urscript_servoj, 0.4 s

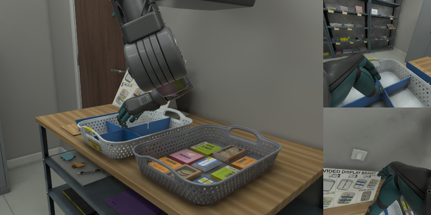R joints 122 12 -129 77 -59 104 -7, 542 -148 463, 9 2 -100, -54 -84 -7, 96, tips 15 -12 123, 21 106 124, 4 106 125, -13 107 122. L joints -35 5 -49 105 -79 -87 150, 225 81 93, 62 -2 -78, -16 -98 -10, 17, tips 15 -31 124, 21 -63 126, 4 -62 125, -13 -63 121. Torso joints 590. Base. Camera -530 591 367, 73 -64 -25, -66 -75 0
servoj([2.1277, 0.2063, -2.2447, 1.3518, -1.0259, 1.8086, -0.1284]) # right
rq_move(0) # right
set_thumb([0.015, -0.012, 0.123]) # right
set_index([0.021, 0.106, 0.124]) # right
set_middle([0.004, 0.106, 0.125]) # right
set_ring([-0.013, 0.107, 0.122]) # right
servoj([-0.6155, 0.0874, -0.8583, 1.8319, -1.3777, -1.5120, 2.6212]) # left
rq_move(211) # left
set_thumb([0.015, -0.031, 0.124]) # left
set_index([0.021, -0.063, 0.126]) # left
set_middle([0.004, -0.062, 0.125]) # left
set_ring([-0.013, -0.063, 0.121]) # left
set_torso([0.590])
set_base([0.000, 0.000, 0.0000])

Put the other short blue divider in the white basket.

servoj([-0.5456, 0.2527, -0.8641, 1.9554, -1.2521, -1.3153, 2.4250]) # left
rq_move(207) # left
set_index([0.021, -0.064, 0.126]) # left
set_middle([0.004, -0.063, 0.125]) # left
set_base([0.000, 0.000, -0.0001])
